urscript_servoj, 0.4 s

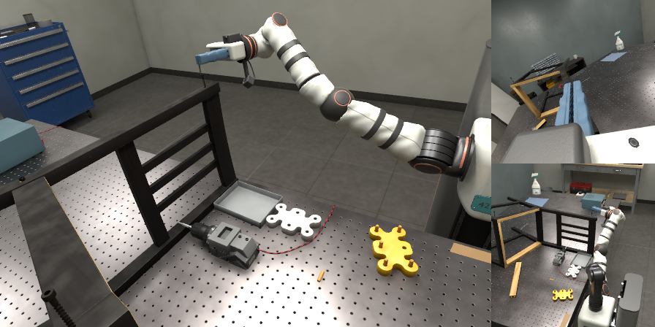R joints 144 62 39 21 -90 -40, 245 -708 396, 94 -35 5, -34 -93 -15, 3. Torso joints 531. Camera 876 -182 627, -68 -47 -56, -51 86 -10
servoj([2.5196, 1.0858, 0.6765, 0.3615, -1.5750, -0.6977])
rq_move(248)
set_torso([0.531])

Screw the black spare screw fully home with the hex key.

servoj([2.4208, 1.1178, 0.7602, 0.4420, -1.5904, -0.6529])
rq_move(255)
